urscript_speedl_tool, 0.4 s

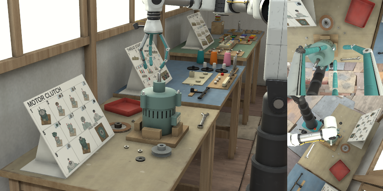R 42 403 1763, 0 100 0, 78 0 63, 64, tips 0 -38 199, 33 19 199, -33 19 199. Base. Camera 696, 0 29 96, 100 -1 0

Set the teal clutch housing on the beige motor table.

speedl(in_tool([-0.162, -0.068, -0.097, 0.01, 0.01, 0.22]), a=5)
rq_move(161)
set_thumb([0.000, 0.000, 0.000])
set_index([0.000, 0.000, 0.000])
set_middle([0.000, 0.000, 0.000])
set_base([0.000, 0.000, 0.000])
